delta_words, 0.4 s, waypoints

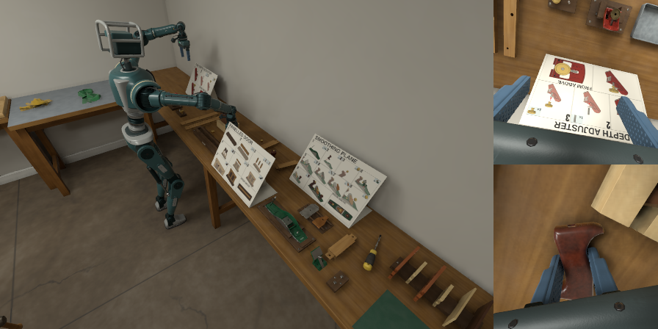R -106 961 1456, -1 100 1, 30 -1 96, 32. L -474 562 1954, 0 100 0, -57 0 82, 110. Base. Camera 1826, 0 65 76, 100 0 0

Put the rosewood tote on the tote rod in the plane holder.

R up 26 close 31 L right 4 down 9 near 17 tipnear 2 ccw 10 tipright 1 close 40 B500500500
